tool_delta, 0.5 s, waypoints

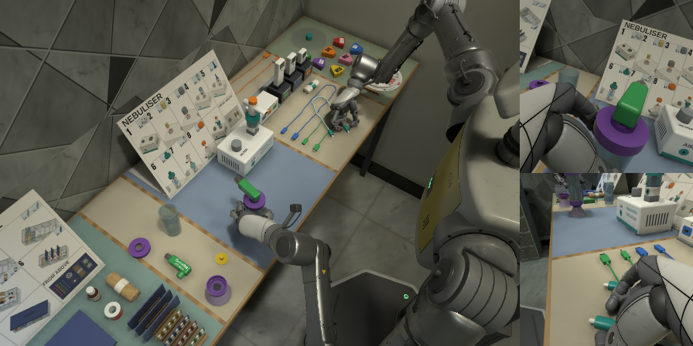R 343 1084 1004, 20 82 -54, -94 0 -35, 15, tips 16 28 122, 17 73 124, 7 47 80, -11 43 71. L 5 971 585, 6 64 76, 99 2 -10, 52, tips 14 -21 134, 25 -95 139, 7 -82 136, -11 -46 60. Base. Camera 1915, 2 81 59, 100 -2 0

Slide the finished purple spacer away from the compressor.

R496499505500499501499t500500500i500500500m500500500r500500500 L496503498501503501485t498486498i500495499m499514496r500501501 B500500500
